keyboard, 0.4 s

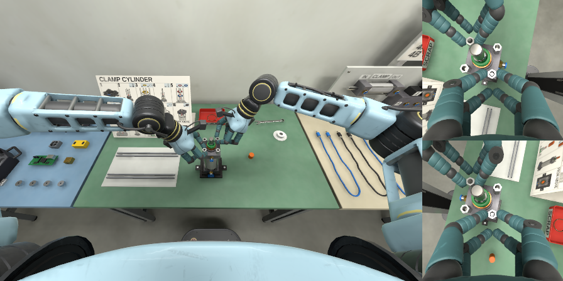R 42 429 314, -44 89 -9, -21 -1 98, 13, tips 18 -15 130, 19 14 130, -19 8 128, -19 -8 128. L -41 429 258, 45 89 9, 20 0 -98, 13, tips 19 13 130, 19 -16 131, -19 -8 129, -19 8 129. Base. Head 0 54. Camera 620, 0 81 58, 100 0 0

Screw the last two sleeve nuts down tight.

R> z8 thumb 0 -1 0 index 0 3 1 middle 0 7 2 ring 0 -7 2 L> z10 thumb 0 4 1 index 0 -1 0 middle 0 -9 2 ring 0 8 2
